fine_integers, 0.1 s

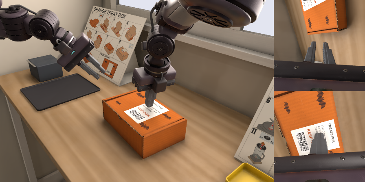R 469 -71 97, 7 25 -97, 96 -26 0, 0. L 395 88 160, 59 -29 -75, -67 33 -66, 16. Base. Camera 38 -542 471, 56 69 -47, 78 -63 0
46852,-7114,9716,-23607,-18007,-3101,0,39491,8779,15972,-13932,22341,-8412,1622,0,0,0

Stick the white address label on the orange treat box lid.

45516,-6944,9010,-23591,-17987,-3090,0,39484,11973,16827,-13249,23175,-8515,1622,-6,2,-1
